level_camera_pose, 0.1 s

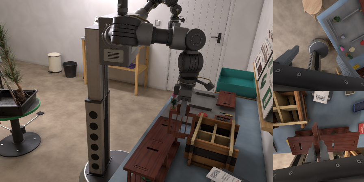R 203 431 788, -1 100 0, -27 0 -96, 10. L 288 309 1724, 0 100 -1, 34 0 -94, 110. Base. Camera 732, 2 40 92, 100 -4 0
R551608447499600500473500404010 L572577681500600499534500406110 B500500500

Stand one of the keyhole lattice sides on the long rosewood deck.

R550608446500600500473500404000 L572577680500600500534500406110 B500500450
